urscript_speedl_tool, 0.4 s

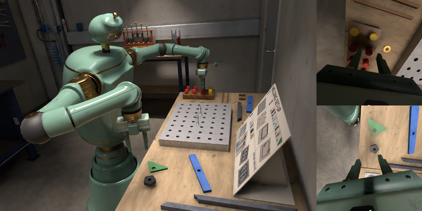R -127 505 747, 1 100 0, 100 -1 7, 50. L 232 584 1498, 0 100 0, -28 0 -96, 44. Base. Camera 674, -4 42 91, 99 10 0

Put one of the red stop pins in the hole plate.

speedl(in_tool([0.000, 0.000, 0.000, 0.00, 0.00, 0.00]), a=5) # right
rq_move(139) # right
speedl(in_tool([-0.006, 0.002, 0.095, 0.02, 0.00, -0.01]), a=5) # left
rq_move(153) # left
set_base([0.000, 0.000, 0.000])
